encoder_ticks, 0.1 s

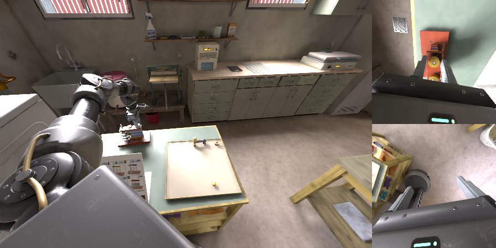R joints -26 135 18 109 -61 32 135, 449 -468 1203, 0 0 -100, 0 -100 0, 110. L joints 93 59 -131 48 -61 26 -151, 474 704 949, 0 0 -100, -83 -56 0, 36. Torso joints 840. Base. Head 35 41. Camera 119 48 1543, 61 43 -66, 57 -82 0
1750,3580,2254,3288,1355,2408,3585,110,3109,2724,554,2594,1359,2344,332,36,840,0,0,2048,2446,2520

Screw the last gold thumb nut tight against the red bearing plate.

1750,3580,2254,3288,1355,2408,3585,110,3072,2728,642,2563,1310,2309,601,36,840,0,0,2048,2446,2520
